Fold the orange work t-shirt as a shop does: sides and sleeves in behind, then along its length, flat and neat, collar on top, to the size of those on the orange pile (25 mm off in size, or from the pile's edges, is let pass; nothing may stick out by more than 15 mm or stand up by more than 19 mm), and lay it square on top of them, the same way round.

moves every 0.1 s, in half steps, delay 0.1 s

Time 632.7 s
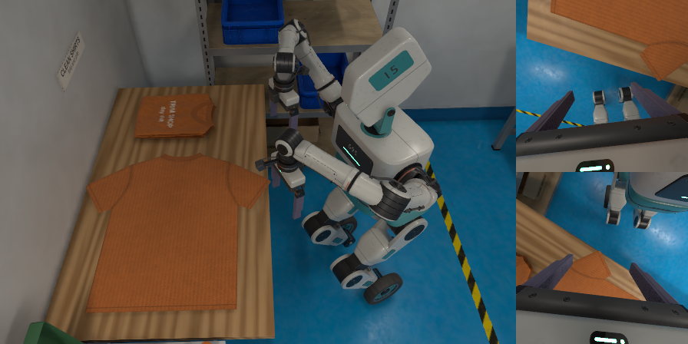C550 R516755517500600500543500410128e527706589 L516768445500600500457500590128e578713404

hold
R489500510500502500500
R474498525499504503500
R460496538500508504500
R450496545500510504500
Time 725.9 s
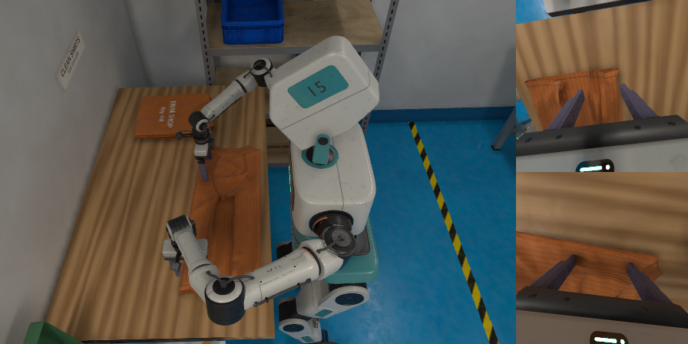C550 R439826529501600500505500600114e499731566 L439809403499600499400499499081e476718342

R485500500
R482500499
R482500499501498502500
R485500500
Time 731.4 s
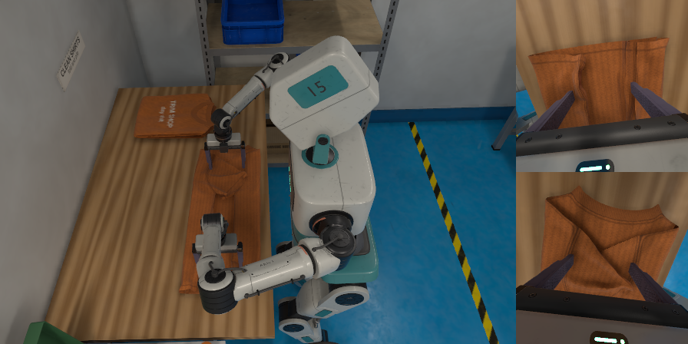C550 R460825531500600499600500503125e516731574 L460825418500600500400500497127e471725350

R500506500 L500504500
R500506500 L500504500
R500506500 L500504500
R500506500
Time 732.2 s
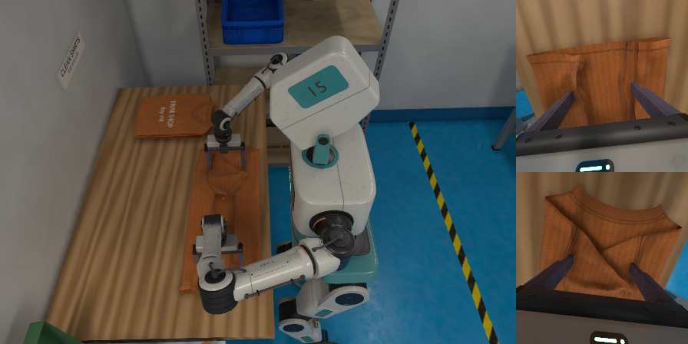C550 R459827532500600500600500504125e515732574 L460826417500600500400500496127e471726351

R453506500500484500500 L514504502500486500500
R439506497499480498500 L517506503500480500500
R430506493500478500500 L518506505499478498500
R427508490503478501500 L517506508499478498500
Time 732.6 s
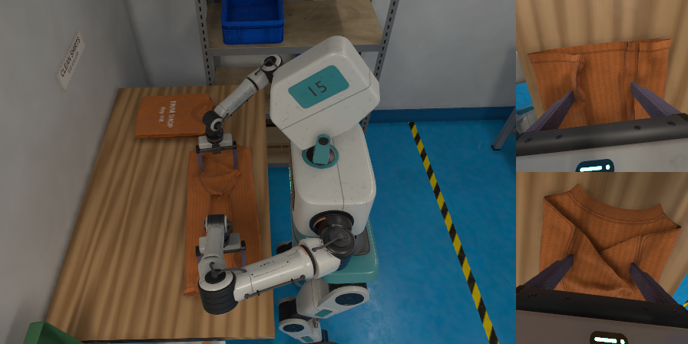C550 R450827532500600500599500516128e508732571 L463827418499600500401499485127e471726351

R427508490504478500500 L517506508499478498500
R427508485507478501500 L517506508501476497500
R428508483509478505500 L515508508501476497500
R429508480511478504500 L515508508499478498500
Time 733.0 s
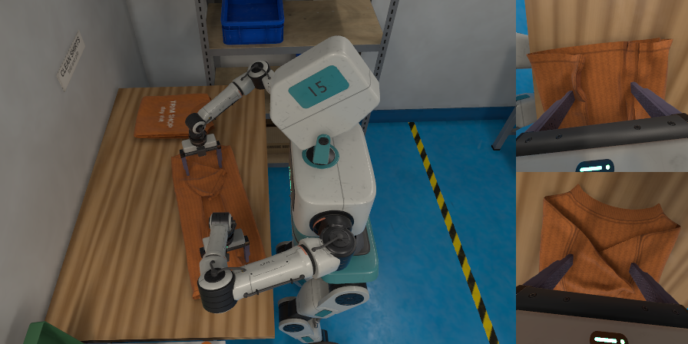C550 R434827529499600503595500532127e495733563 L466827420500600500405500469127e470727352

R430508477511478504500 L516508510499478498500
R431508475511478504500 L515508513501476497500
R432508472510476507500 L515508513501476497500
R433510469510476507500 L513508514499478498500
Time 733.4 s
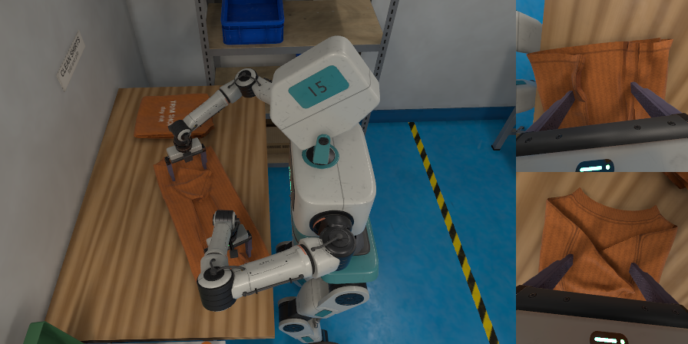C550 R419827525495599509588500547127e484734552 L468827422499600500412500453127e470728354

R435510469509478505500 L514508516499478498500
R442510470509480505500 L511508515501478497500
R453510471507482506500 L510508511501482497500
R465510477506486504500 L509508509499486498500
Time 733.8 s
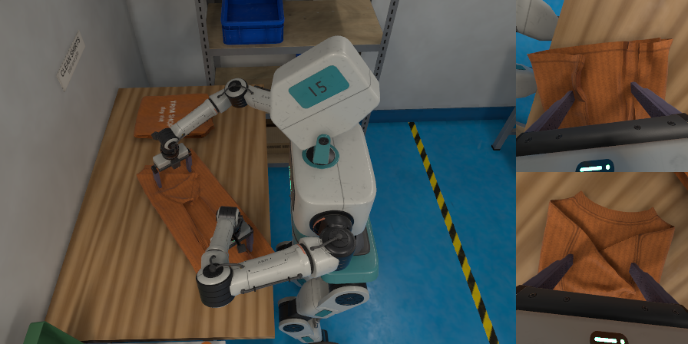C550 R405826518489598514579500561127e476736541 L471827425500600500420500439127e469729356

R475510483503492503500 L508508507501490497500
R487510491503496501500
R496510495
L503508501
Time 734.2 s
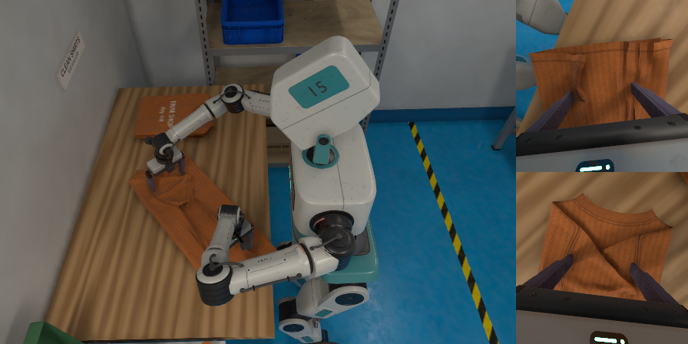C550 R399826515485598516575500566128e473737535 L472827426500600500425500434127e468730357

hold
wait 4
R499512498500498500500 L503508501501498497500
R489512490502494499500 L504508505501494497500
R478512481503490501500 L509508509501488497500
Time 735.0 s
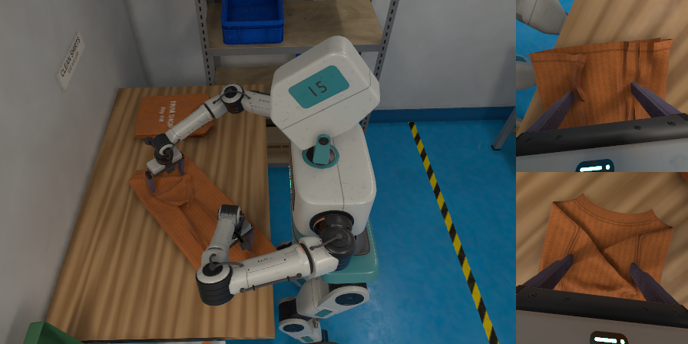C550 R399826514484597516574501567128e472737534 L472827427500600500426500433127e468730358

R467512471503486503500 L510508513501484497500
R460510466506482504500 L512508516501482497500
R456510457507480506500 L511508519501480497500
R456512452508478507500 L511508519501478497500
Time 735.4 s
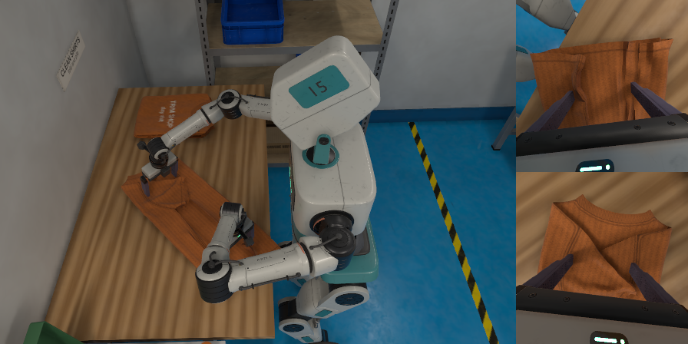C550 R392826509481597517567500574127e470738528 L473827429500600500433500426127e468731360

R457512450508476507500 L514508520501478497500
R460512446506476508500 L515508522501478497500
R463512444506478508500 L515508522501476497500
R467512443506478508500 L515506524501476497500
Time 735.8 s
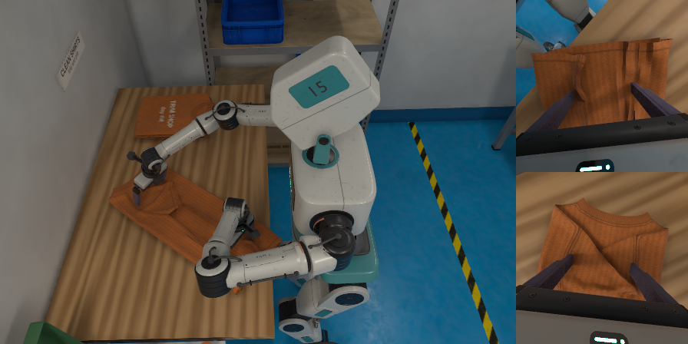C550 R382826499471594518554500584128e467741517 L476827433500600500445500416127e467732364

R472512440506476508500 L515508524501476497500
R477512440505476506500 L514508525501478497500
R480512439503476507500 L515506524502478499500
R484512437504476509500 L515508524502476499500
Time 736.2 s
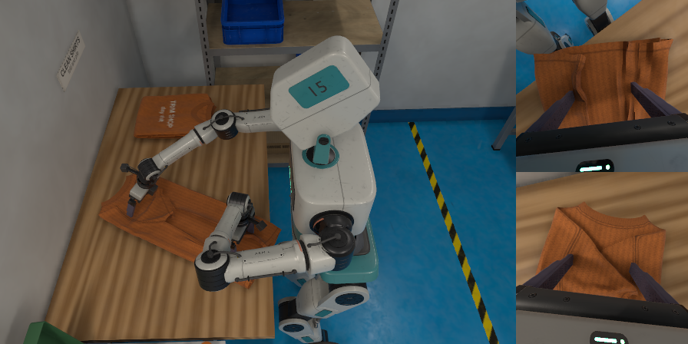C550 R375826487462591516539500592127e466743507 L479827438500600500461500408127e466734369

R489512434504476509500 L518508525501476497500
R494512435504476509500 L518506525501478497500
R498512435503478507500 L519506526502478499500
R501512436503478507500 L519508526502476499500
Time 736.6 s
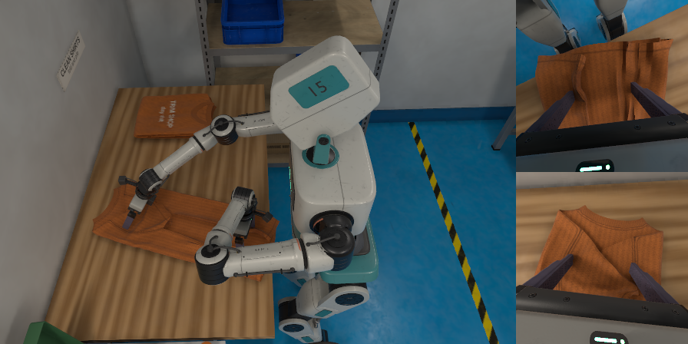C550 R372825474453587511523500597127e465743502 L482827443500600500477500403127e465736374

R504512438502478508500 L515506524501478497500
R508512441501478506500 L515506522501480497500
R510514449502482504500 L514508520502484499500
R511514453502484499500 L512508516502486499500
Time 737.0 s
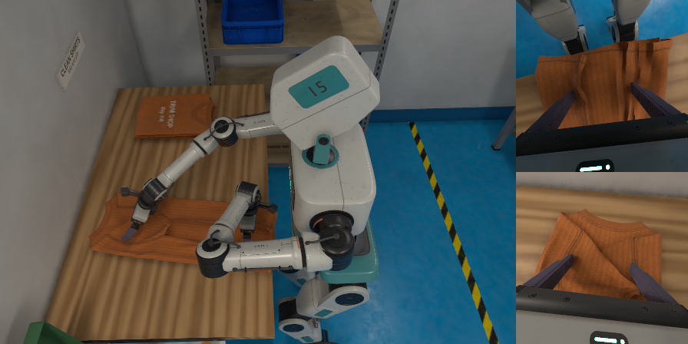C550 R372825461445584504508500600128e465743500 L486827448500600500493500400127e465738379

R510514464501488497500 L509506514502488499500
R509514476501492497500 L507506510502492499500
R507514486
hold
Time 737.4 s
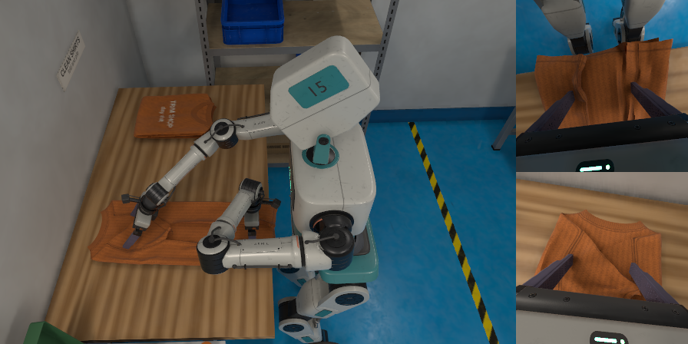C550 R373825454445583500500500600128e466744498 L488827451499600500501500400127e465739382

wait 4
L501508502
R506514493501498497500 L501508502503498497500
R505514487501496497500 L502508499503496497500
R505514482 L502508499502496499500
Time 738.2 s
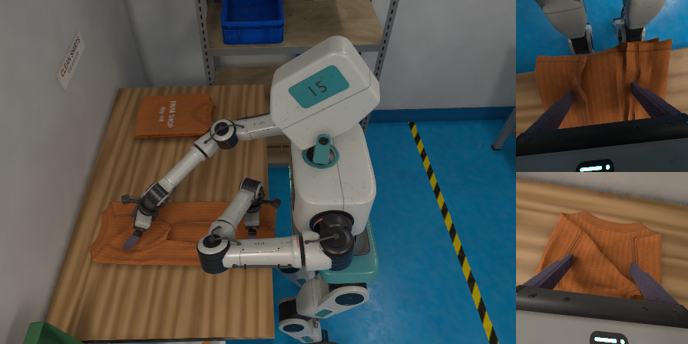C550 R373825454445583499499500600128e466744498 L488827451500600500502500400127e465739382

R506514480501496497500 L502508499502496499500
R505514478501494497500 L501508497502496499500
R505514478 L501508497502494499500
R506514484
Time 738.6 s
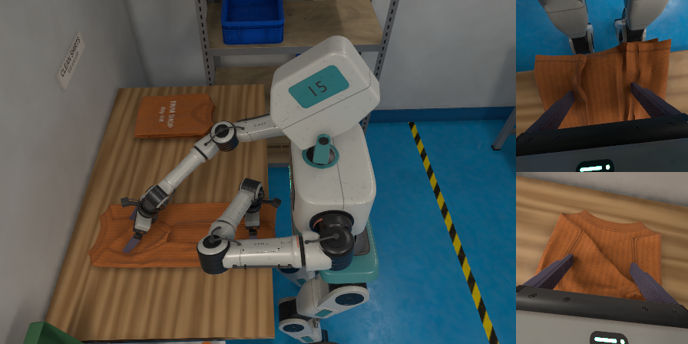C550 R373825450445583497495500600128e466745494 L488827451500600500504500400127e465739382

R505514491501498497500
hold
hold
hold
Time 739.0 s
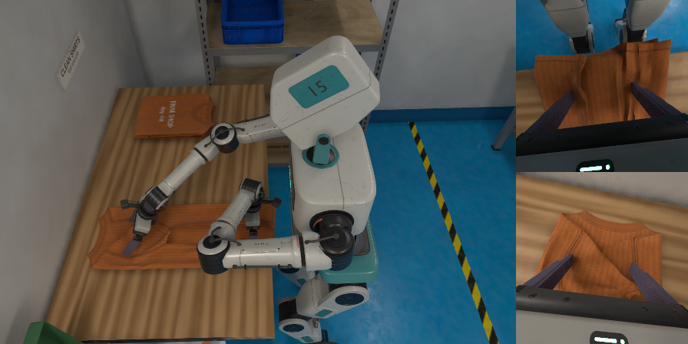C550 R373825448445583497495500600128e466745494 L488827451500600500505500400127e465739382

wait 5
R507496497 L499490498
R511478495 L497472497
R509460500502500499500 L495458498
R512452503 L496454500
